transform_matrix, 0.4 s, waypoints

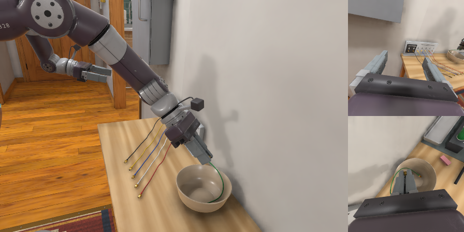R 621 -392 130, 44 -57 -70, -80 -60 -2, 7. L 520 193 186, 88 -44 -18, -44 -90 4, 94. Base. Camera 280 -774 499, 47 76 -45, 87 -49 7
right matrix: 0.412 -0.798 0.441 0.621 -0.563 -0.603 -0.565 -0.392 0.716 -0.015 -0.697 0.130; gripper: 0.007
left matrix: 0.177 -0.443 0.879 0.520 -0.047 -0.896 -0.442 0.193 0.983 0.037 -0.179 0.186; gripper: 0.094
base: 0.000 0.000 0.000

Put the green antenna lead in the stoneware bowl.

right matrix: 0.477 -0.800 0.365 0.582 -0.645 -0.600 -0.473 -0.422 0.597 -0.010 -0.802 0.072; gripper: 0.000
